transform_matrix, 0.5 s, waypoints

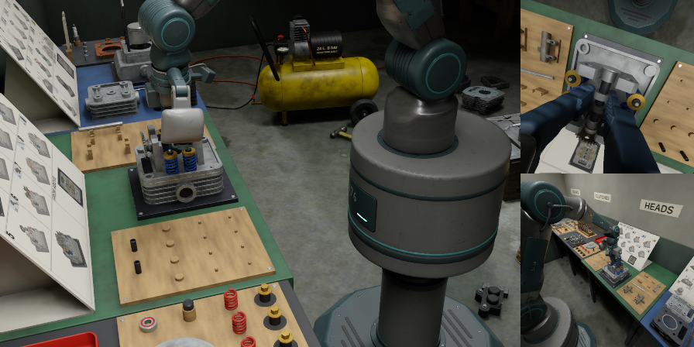R 558 26 91, 2 -16 -99, -3 99 -16, 21. Base. Camera 668 1071 635, -22 -83 -51, -96 27 -4
matrix: -0.999 -0.028 0.016 0.558 -0.030 0.987 -0.160 0.026 -0.011 -0.160 -0.987 0.091; gripper: 0.021
base: 0.000 0.000 0.000

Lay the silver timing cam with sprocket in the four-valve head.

matrix: -0.999 -0.027 0.018 0.558 -0.030 0.987 -0.160 0.026 -0.014 -0.161 -0.987 0.078; gripper: 0.036
